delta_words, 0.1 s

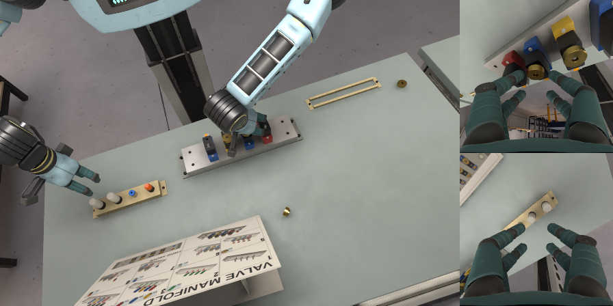R -454 593 228, 0 100 0, -94 0 35, 33, tips 18 -24 131, 19 25 131, -19 25 131, -19 -24 131. L -43 641 397, 12 90 42, -96 1 27, 36, tips 19 26 131, 19 -26 131, -19 -25 131, -19 25 131. Base. Camera 763, -12 89 43, 99 14 0

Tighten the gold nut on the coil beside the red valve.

R right 0i500499500m500500500r500500500 L left 8 up 1 ccw 34 open 1t500500500i500500500m500500500r500500500 B500500500
